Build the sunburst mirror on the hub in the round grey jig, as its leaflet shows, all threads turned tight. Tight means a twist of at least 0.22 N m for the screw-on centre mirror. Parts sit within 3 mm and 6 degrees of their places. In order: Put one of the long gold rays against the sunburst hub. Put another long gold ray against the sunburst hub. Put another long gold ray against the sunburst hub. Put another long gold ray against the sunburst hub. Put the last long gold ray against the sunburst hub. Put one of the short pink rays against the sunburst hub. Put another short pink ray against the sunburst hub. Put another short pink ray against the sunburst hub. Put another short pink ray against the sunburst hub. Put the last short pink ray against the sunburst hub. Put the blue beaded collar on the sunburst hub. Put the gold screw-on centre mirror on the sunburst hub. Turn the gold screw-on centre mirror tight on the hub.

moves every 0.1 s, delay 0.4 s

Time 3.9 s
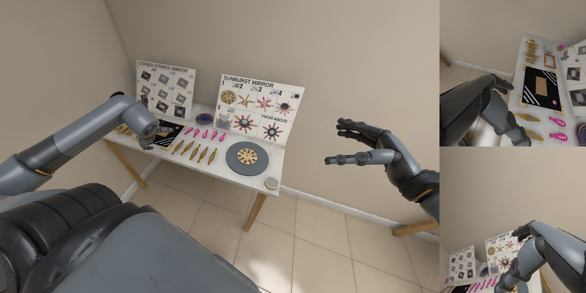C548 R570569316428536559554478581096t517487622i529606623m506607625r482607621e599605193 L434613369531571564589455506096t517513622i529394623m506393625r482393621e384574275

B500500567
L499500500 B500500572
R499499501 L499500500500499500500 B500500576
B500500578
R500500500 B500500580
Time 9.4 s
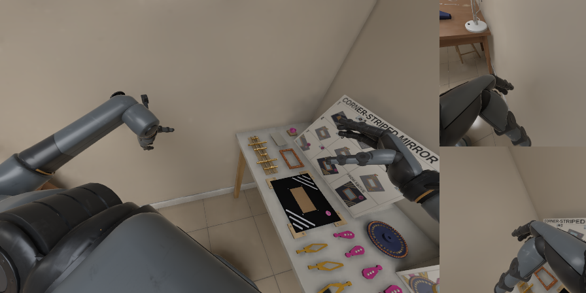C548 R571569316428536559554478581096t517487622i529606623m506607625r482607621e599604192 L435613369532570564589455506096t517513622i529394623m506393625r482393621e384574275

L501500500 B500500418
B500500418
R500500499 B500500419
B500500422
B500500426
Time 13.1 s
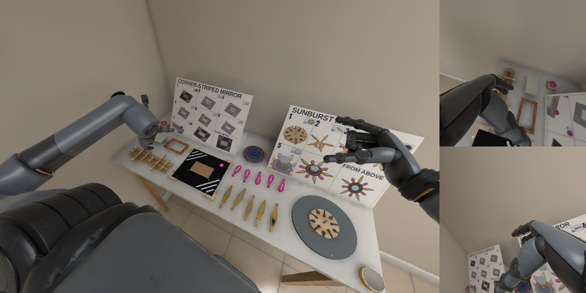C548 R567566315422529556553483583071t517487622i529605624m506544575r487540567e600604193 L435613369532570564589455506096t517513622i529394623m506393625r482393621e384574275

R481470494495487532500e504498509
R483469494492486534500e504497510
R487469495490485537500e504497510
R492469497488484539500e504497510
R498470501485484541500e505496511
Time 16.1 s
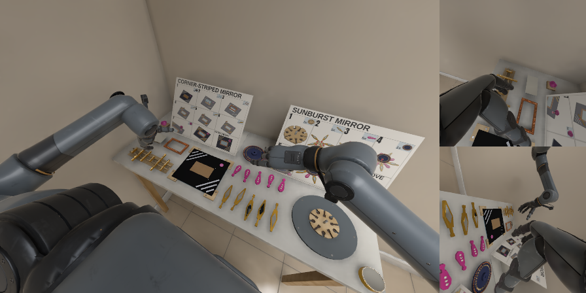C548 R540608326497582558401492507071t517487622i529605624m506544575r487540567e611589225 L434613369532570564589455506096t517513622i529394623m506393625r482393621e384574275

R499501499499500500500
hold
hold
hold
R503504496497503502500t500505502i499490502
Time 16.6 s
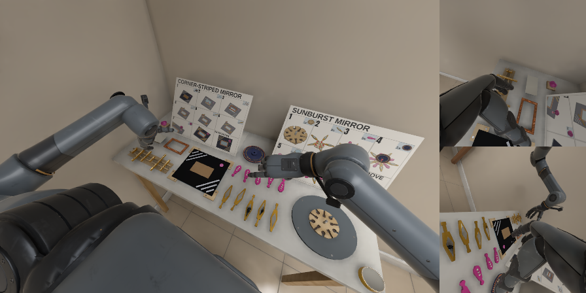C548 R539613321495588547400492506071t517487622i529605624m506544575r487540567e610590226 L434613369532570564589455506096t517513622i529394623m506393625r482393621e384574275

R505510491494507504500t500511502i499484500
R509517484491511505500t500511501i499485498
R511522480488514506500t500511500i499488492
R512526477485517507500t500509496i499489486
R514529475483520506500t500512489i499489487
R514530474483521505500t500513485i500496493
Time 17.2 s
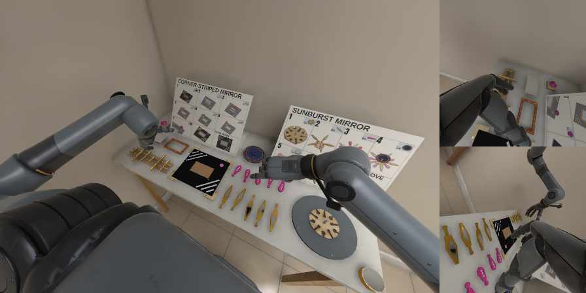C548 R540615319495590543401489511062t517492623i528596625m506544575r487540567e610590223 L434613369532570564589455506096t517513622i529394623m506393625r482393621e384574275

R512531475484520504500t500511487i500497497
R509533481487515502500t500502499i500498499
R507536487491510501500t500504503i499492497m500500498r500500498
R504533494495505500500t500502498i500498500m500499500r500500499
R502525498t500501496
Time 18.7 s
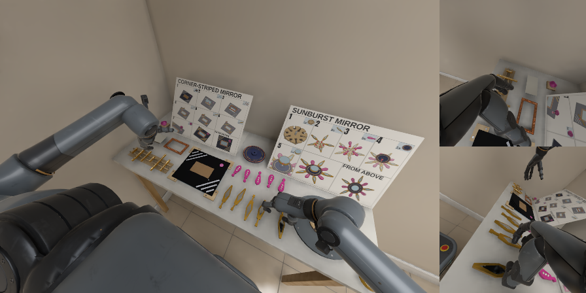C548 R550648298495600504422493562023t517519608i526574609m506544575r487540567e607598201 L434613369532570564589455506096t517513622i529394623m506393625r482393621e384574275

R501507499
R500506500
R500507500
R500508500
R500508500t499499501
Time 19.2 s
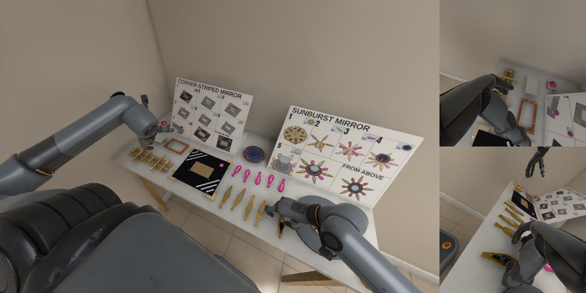C548 R553652296494600504422493563023t517519608i526574609m506544575r487540567e607597198 L434613369532570564589455506096t517513622i529394623m506393625r482393621e384574275

hold
Rt499498502
hold
Rt499501502i500497500
R499506500t500503502i500495500
R499505500
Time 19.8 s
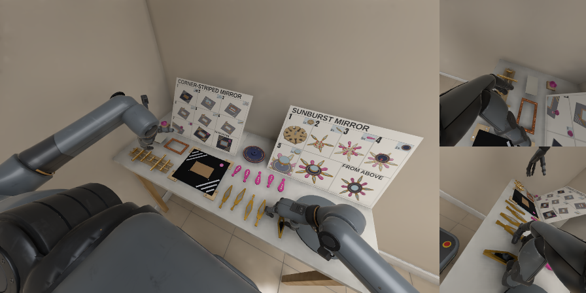C548 R553654296495600504422494563023t518520606i526574609m506544575r487540567e607598199 L434613369532570564589455506096t517513622i529394623m506393625r482393621e384574275

Rt500503502i500495500
Rt500504501i500495500
Ri500495500
Rt500503501i500495500
Rt500503502i500495500
Rt500503502i500495500
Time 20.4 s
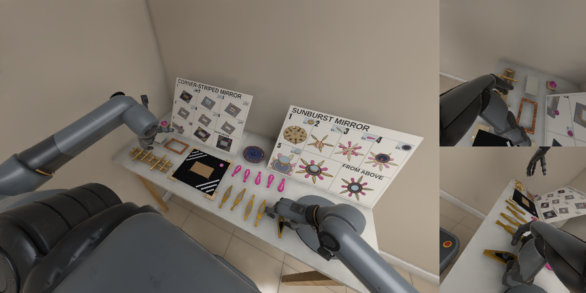C548 R553653296495600504422494563019t518521606i526569609m506544575r487540567e607598199 L434613369532570564589455506096t517513622i529394623m506393625r482393621e384574275

Rt500503502i500495500
R500505499t500503502i500495500
Rt500503502i500495500
R500505500t500503502i500495500 L501500501
Rt500503502i500495500
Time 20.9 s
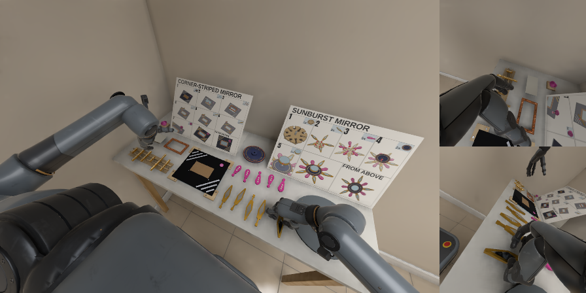C548 R553654296495600504422494563010t518526606i525561609m506544575r487540567e607598198 L434613369532570564589455506096t517513622i529394623m506393625r482393621e384574275

Rt500504502i500496500
Ri500497500
Rt499504501
Rt499504501
Rt499504501
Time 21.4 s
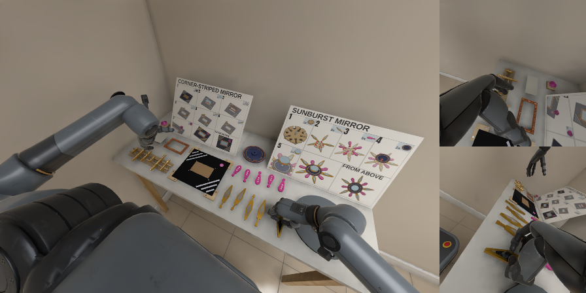C548 R553654296495600504422493563001t518531606i524552609m506544575r487540567e607597198 L435613369532570564589455506096t517513622i529394623m506393625r482393621e384574275

Rt500504501
L499501500
Rt500503501
Rt500503501
Rt500503501 L501500501
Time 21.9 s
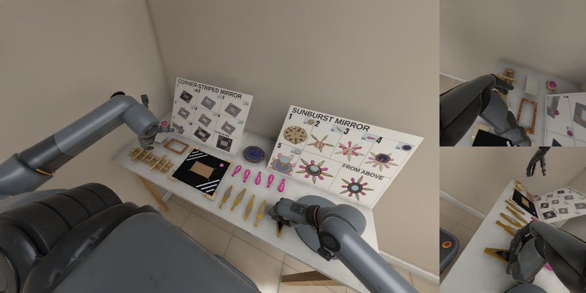C548 R553654296495600504422493563000t517536606i524550608m506544575r487540567e607598198 L435613369532570564589455506096t517513622i529394623m506393625r482393621e384574275

Rt500503501
hold
R500500501t500503501
Rt500499500i500499499
Rt501501499i500497498m500500497r500500497
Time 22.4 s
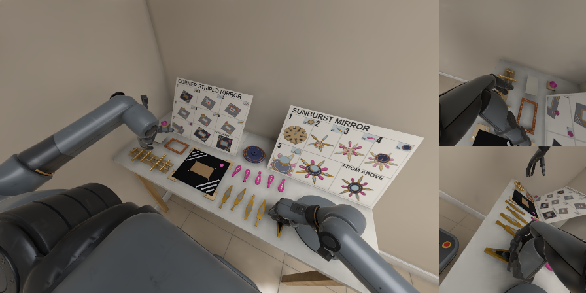C548 R553654296495600505422493563000t517539606i524550608m506544575r487540567e607598198 L434613369532570564589455506096t517513622i529394623m506393625r482393621e384574275

hold
Rm500500497r500500497
Rm500500497r500500497
Rt500499501i500501500m500500498r500500499
Rt500491502i501510501m500500501r500500501
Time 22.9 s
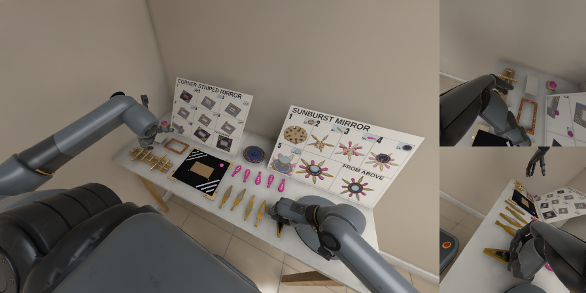C548 R553653296495600504422493563000t517540607i524551609m506544573r487540565e607597198 L434613369532570564589455506096t517513622i529394623m506393625r482393621e384574275

Rt500483502i502518501m500500504r500500504
Rt500481501i502519500m500500505
Rt500483501i501514500m500500503
R501502499t500487500
Rt500490500
hold
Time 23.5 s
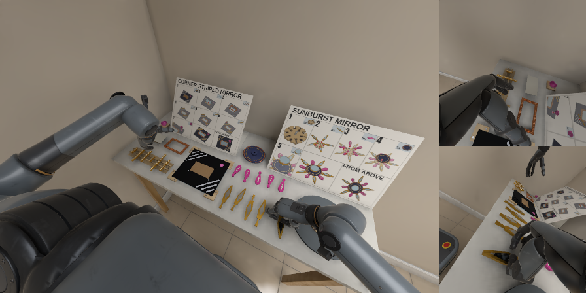C548 R553653296495600504422493563011t518528607i526566609m506544574r487540566e607597198 L435613369532570564589455506096t517513622i529394623m506393625r482393621e384574275

hold
Rt500497500
R500501499t500499500
R499497499
R499492499t500501500
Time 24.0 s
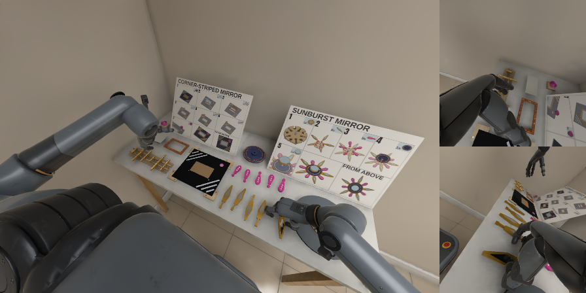C548 R553653296495600504422493563026t517516607i526573609m506544575r487540566e607597198 L435613369532570564589455506096t517513622i529394623m506393625r482393621e384574275

R500489499t500503500
R500491499t500504500
R500496500
hold
Rt500501500
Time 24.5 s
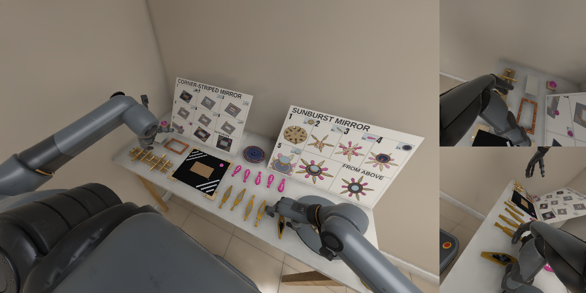C548 R553650296495600504422493563026t517516608i526573609m506544575r487540566e608596198 L434613369532570564589455506096t517513622i529394623m506393625r482393621e384574275

hold
R501501499500499500500
R502503498500497500500
R503504498500495500500
R503505498500495500500
R502505498500496500500
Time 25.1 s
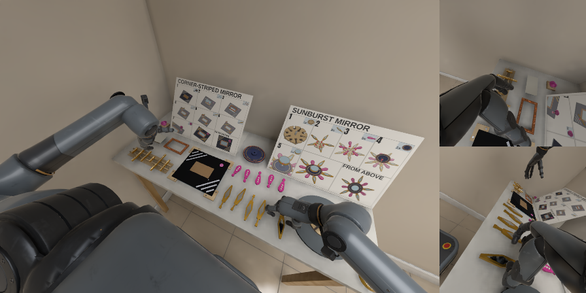C548 R553649296494600504422493562023t517519608i526573609m506544575r487540566e608596198 L434613369532570564589455506096t517513622i529394623m506393625r482393621e384574275

R501505498500496500500
R501506498
R501506499500499500500
R500507500
R500507500
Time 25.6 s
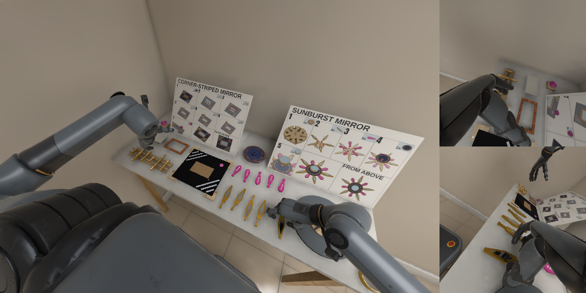C548 R554651295494600504418493557023t517519608i526573609m506544575r487540566e609595198 L434613369532570564589455506096t517513622i529394623m506393625r482393621e384574275

R500506500
hold
hold
hold
Ri500499500
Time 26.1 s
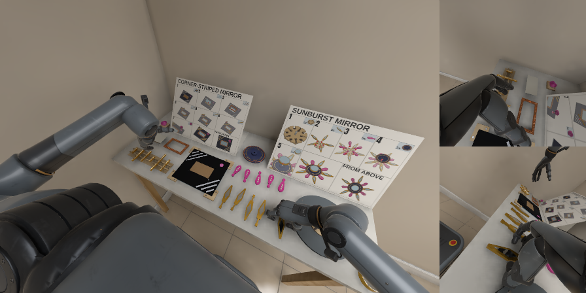C548 R554654295494600504417493555023t517519608i526573609m506544575r487540566e608596199 L434613369532570564589455506096t517513622i529394623m506393625r482393621e384574275

R502501500t499504500i500495500
R502500500
Ri500495500
Rt499502500i499495500
Ri499495500
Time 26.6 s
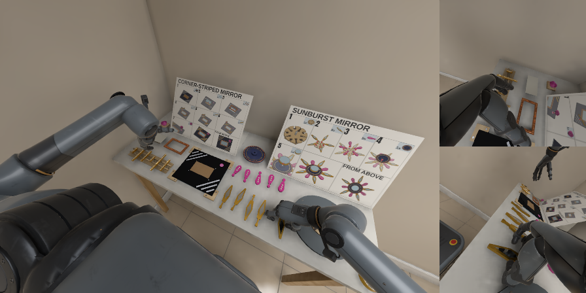C548 R554655294495600504417494555021t518521608i526573609m506544575r487540566e608596199 L435613369532570564589454506096t517513622i529394623m506393625r482393621e384574275

Rt499502500i499495500
Rt500503500i500495500
Rt500503500i500495500
Rt500499500i500499500
Rt500502499i500497498m500500499r500500499
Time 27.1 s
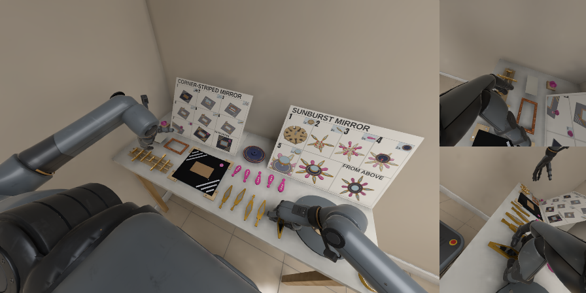C548 R554655294494600504417493555013t518525608i526565609m506544575r487540566e608596199 L434613369532570564589455506096t517513622i529394623m506393625r482393621e384574275

R500500500t501506497i500494496m500500497r500500497
Rt501509496i499492495
Rt501508497m500500497r500500497
Rt501509497i499491496m500500497r500500497
R500498500m500500497
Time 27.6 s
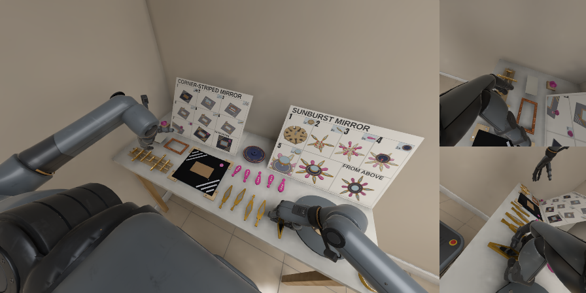C548 R554655294494600504417493555009t517527608i525561609m506544574r487540566e608596199 L434613369532570564589455506096t517513622i529394623m506393625r482393621e384574275

R500491500m500500497r500500497
R500482500m500500497r500500497
R501471500
R503464500500502500500t502509496m500500497r500501498
R512467501500509500500
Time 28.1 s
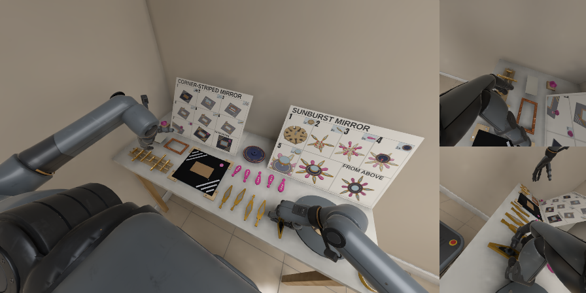C548 R554653294494600504417493555008t516528608i525561609m506544569r487540561e608595199 L434613369532570564589455506096t517513622i529394623m506393625r482393621e384574275

R522476502499516499500m500500497r500501498
R528487497499521499500
R531496491499524500500
R530499485500525501500m500501499r500501499
R527499480500525501500
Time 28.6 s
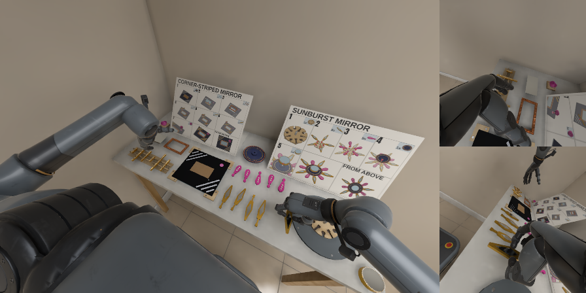C548 R558638295495600505422493562008t516528608i525561609m506544565r487541558e612590197 L435613369532570564589455506096t517513622i529394623m506393625r482393621e384574275

R524501476500525499500
R521506477499523498500
R514519483499515498500
R506530491499508499500
R502530497500504499500
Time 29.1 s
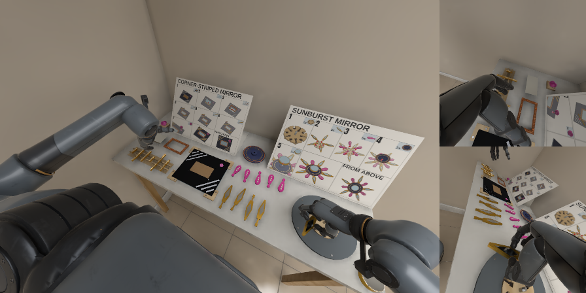C548 R574636288497600505458494590008t516528608i525561609m506545563r486542556e610583180 L434613369532570564589455506096t517513622i529394623m506393625r482393621e384574275

R500522499
R500511499
hold
hold
hold
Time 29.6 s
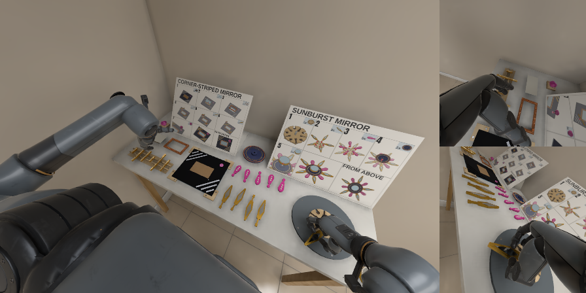C548 R579647281500600505478495597008t516528608i525561609m506545563r486542556e602586169 L434613369532571564589455506096t517513622i529394623m506393625r482393621e384574275

R499500502
R497501503499500500500
R496501504
R496501505499501499500
R496501505
R496500504
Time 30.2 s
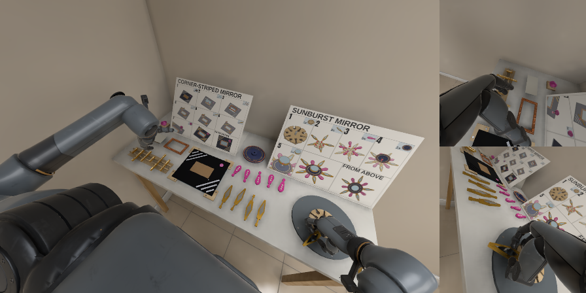C548 R579649282500600505477495597008t516528608i525561609m506545563r486542556e601588169 L434613369532570564589455506096t517513622i529394623m506393625r482393621e384574275

R496500503499500500500
hold
R499500501
hold
R500500500
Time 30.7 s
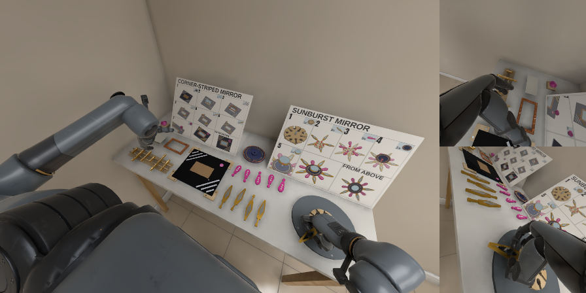C548 R577650284501600503478497598008t516528608i525561609m506545563r486542556e601592172 L434613369532570564589455506096t517513622i529394623m506393625r482393621e384574275

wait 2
R500501500500501499500
R500502500500502498500
R500503499
R500503499
R500503500500500499500
R500503500
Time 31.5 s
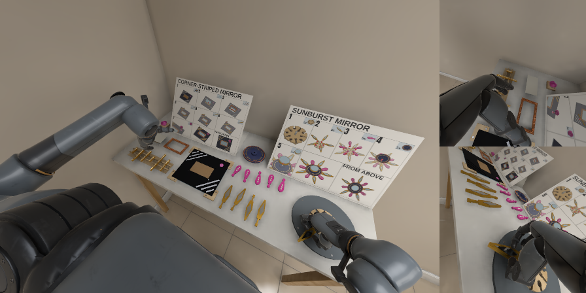C548 R576650284502600502479498598008t516528608i525561609m506545563r486542556e600593173 L434613369532570564589455506096t517513622i529394623m506393625r482393621e384574275

R500503500
R500503500
R500503500
R500504500
hold
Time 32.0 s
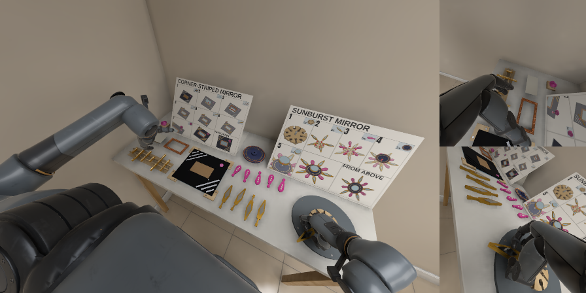C548 R576652284504600502480498598008t516528608i525561609m506545563r486542556e599594173 L434613369532570564589455506096t517513622i529394623m506393625r482393621e384574275

Rt503509495i499491496
R500500500
hold
hold
hold
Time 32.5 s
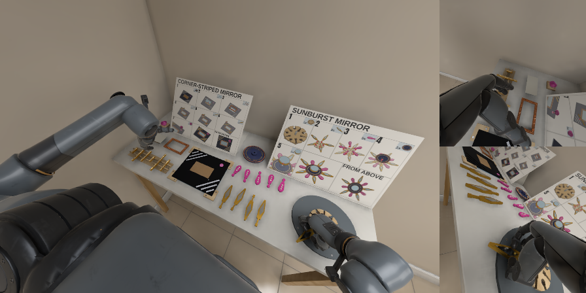C548 R576653284504600502480498598008t516528608i525561609m506545563r486542556e599595173 L434613369532570564589455506096t517513622i529394623m506393625r482393621e384574275

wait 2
Rt501505498i499495498
Rt499500500i500499500
R500499500t500499500i500501500
R500497500t500498500i500502500
R500489500t500497500i500502499
R500480500t500497500i500503500
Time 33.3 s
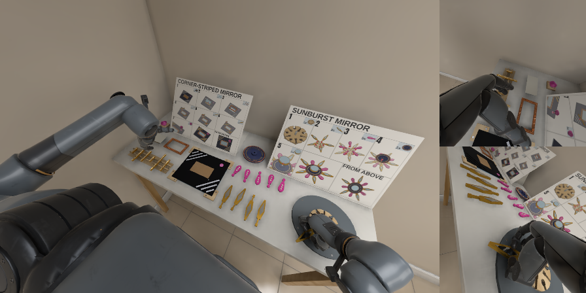C548 R576653284504600502480498598008t517528608i525561609m506545563r486542556e599595173 L434613369532570564589455506096t517513622i529394623m506393625r482393621e384574275

R498469504501500500500t501493501i501508500m500499505r500499504
R495463511503499501500t501496500m500500506r500498506
R487473524506497501500m500500506r500498508
R477487535509496501500m500500506
R464495532510495502500m500500505r500500504
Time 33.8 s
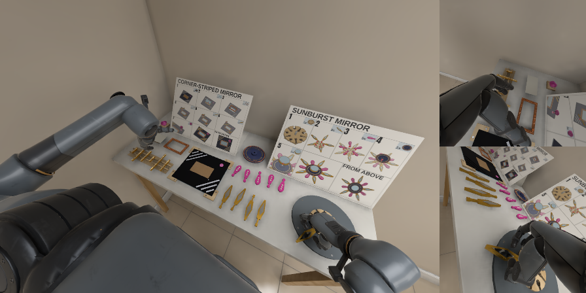C548 R576648284504600502480498598012t516525608i525564609m506545563r486542556e600593173 L434613369532570564589455506096t517513622i529394623m506393625r482393621e384574275

R453498523509494503500m500499504r500500503
R448499518506493505500
R447498517502493506500m500500501
R446499517498496505500m500500501
R445500516495498503500
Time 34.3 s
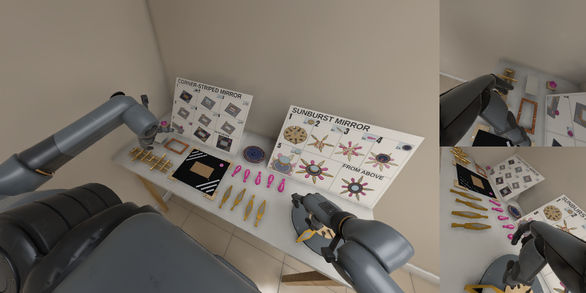C548 R566636297501599515475486596020t517521608i526571609m506544572r487540565e600600183 L434613369531571564589455506096t517513622i529394623m506393625r482393621e384574275

R445501515492499502500
R449504514490499501500
R465517511492499501500
R481529507496498502500
R493530502
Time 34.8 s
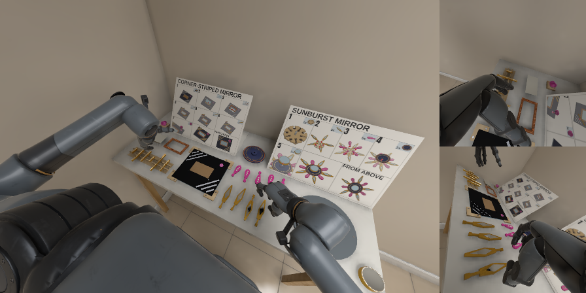C548 R533636308491599514467484593019t517521608i526571609m506544575r487540567e587616206 L434613369531571564589455506096t517513622i529394623m506393625r482393621e384574275

R499523499
R501513499500500501500
R500504500
hold
hold
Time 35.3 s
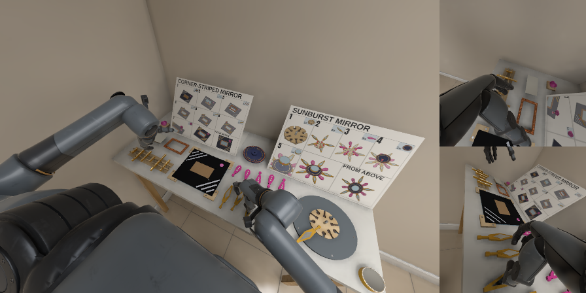C548 R520647312490599504465493594019t517521608i526571609m506544575r487540567e581619213 L434613369531570564589455506096t517513622i529394623m506393625r482393621e384574275

R500490500t500501500
R501479499
R505472497500497500500
R512471494500493499500
R524481488500486499500
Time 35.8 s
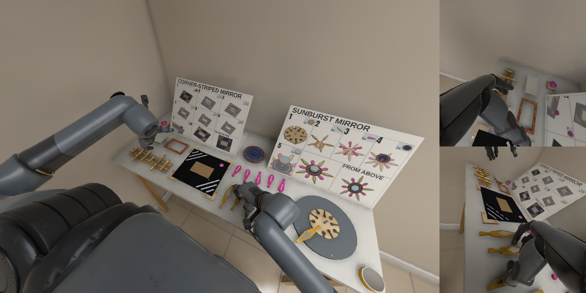C548 R520649312489599504465493594019t517521608i526571609m506544575r487540567e581619213 L434613369532570564589455506096t517513622i529394623m506393625r482393621e384574275

R534493483499480500500
R539499480499477500500
R538502481500478500500
R526515487500485500500
R514528493500492500500
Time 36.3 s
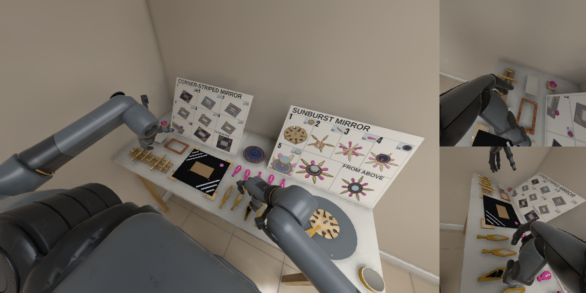C548 R527637308489599502451493587019t517522608i526571609m506544575r487540567e593612211 L435613369532570564589454506096t517513622i529394623m506393625r482393621e384574275

R506531497499496500500
R502524499
R501512500
hold
R500500500
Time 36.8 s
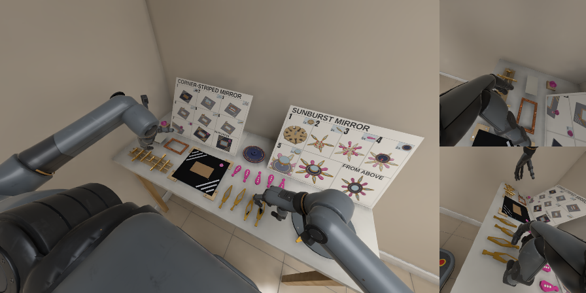C548 R541643301490599500429493570019t517522608i526571609m506544575r487540567e602604205 L434613369532570564589455506096t517513622i529394623m506393625r482393621e384574275

hold
R499500501
R497501503
R495503505500501501500
R494504506
R494504505
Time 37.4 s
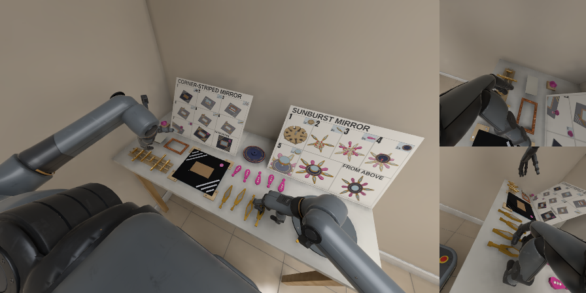C548 R541650300490599499428493569019t517522608i526571609m506544575r487540567e601604205 L434613369532570564589455506096t517513622i529394623m506393625r482393621e384574275

R496504504
R497505503
R498505501
R499505500
R500507500
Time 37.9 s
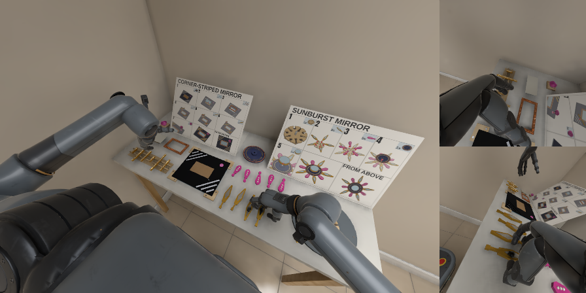C548 R539651303489599499429493570019t517522608i526571609m506544575r487540567e600606207 L434613369532570564589455506096t517513622i529394623m506393625r482393621e384574275

R500507500
R500504500
hold
hold
R500500500t500505500i499495500
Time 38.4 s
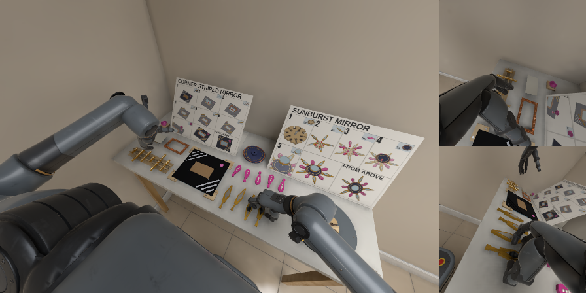C548 R538655304489599499429493570019t517522608i526571609m506544575r487540567e598607208 L434613369532570564589455506096t517513622i529394623m506393625r482393621e384574275

R500499500
hold
Ri499495500
Rt500501500i499495500
Rt500502500
Rt500503500i500495500
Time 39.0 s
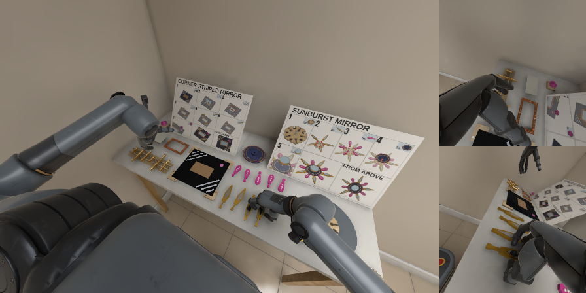C548 R538655304489599499429493570014t517525608i526567609m506544575r487540567e598607208 L434613369532570564589455506096t517513622i529394623m506393625r482393621e384574275

Rt500500499i500499499
Rt501503498i500496498m500500498r500500498
Rt501506497i500493496m500500497r500500497
Rt501508497
Rt501509497i499491496m500500497r500500497
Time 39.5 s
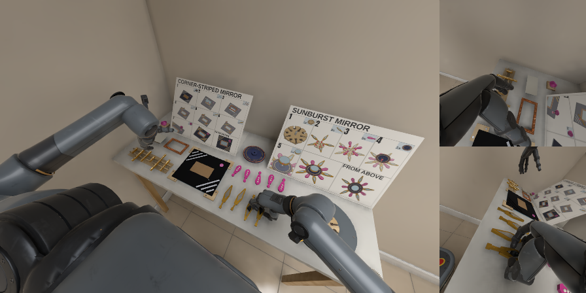C548 R538654304489599499429493570008t517528608i525561609m506544575r487540567e598607208 L434613369532570564589455506096t517513622i529394623m506393625r482393621e384574275

Rm500500497r500500497
Rm500500497
R500499500m500500497r500500497
R500491500t502509496i499490495m500500497
R501481500m500500497r500500497e502498500
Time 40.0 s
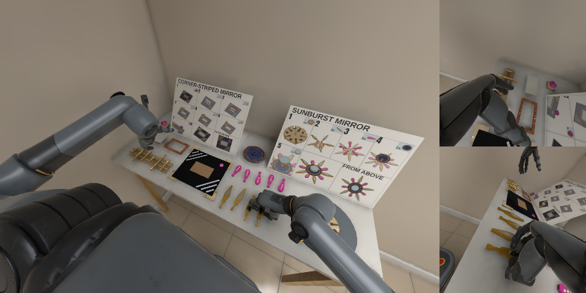C548 R538654304489599499429493570008t516528608i525561609m506544571r487540563e598607208 L434613369532570564589455506096t517513622i529394623m506393625r482393621e384574275

R502470500m500500497r500501498
R505463500
R522468502m500501498r500501499
R539479504
R551490505500500501500m500501498r500501499
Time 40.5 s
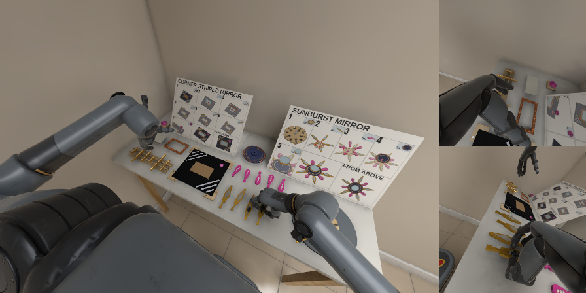C548 R538649304489599499429493570007t516528608i525561609m506544566r487540559e599607208 L434613369532570564589455506096t517513622i529394623m506393625r482393621e384574275

R556497505
R557499506500499501500
R556500506
R557500506
R557500506501500500500
